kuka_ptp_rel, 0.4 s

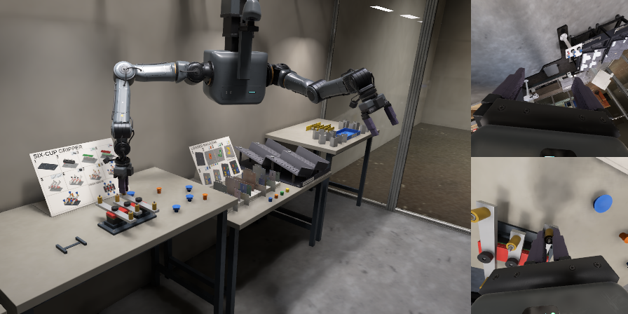R joints 16 93 -70 92 -36 1 30, 220 -626 953, 0 0 -100, -87 49 0, 17. L joints 78 8 -22 37 -18 -87 21, 807 308 1358, 43 37 -83, -9 93 36, 94. Torso joints 632. Base. Camera 1877 -743 1658, -88 36 -31, 36 93 5

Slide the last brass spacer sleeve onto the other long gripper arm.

R: PTP_REL {A1 0.01, A2 -0.04, A3 0.00, A4 -0.05, A5 0.09, A6 0.08, A7 -0.02}
R: GRIP(36.4)
L: PTP_REL {A1 0.11, A2 -0.01, A3 -0.05, A4 -0.18, A5 0.04, A6 0.09, A7 -0.04}
